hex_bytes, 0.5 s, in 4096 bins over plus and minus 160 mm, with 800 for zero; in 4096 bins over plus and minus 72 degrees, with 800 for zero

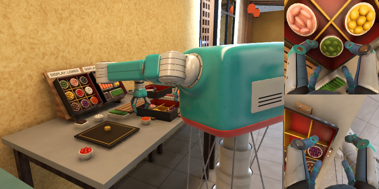R 220 321 1156, 1 100 1, 55 0 -84, 80, tips 0 -47 123, 47 0 123, 0 46 123, -46 0 123. L -23 370 1145, 0 100 0, 83 0 -55, 79, tips 0 47 123, 47 0 123, 0 -46 123, -46 0 123. Base. Camera 1188, -1 24 97, 100 4 0

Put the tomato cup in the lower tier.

8008008008008008005F58008008008008008008008008008008008008007FC6C88008008005E58008008007F2800800800800800800800800800800800
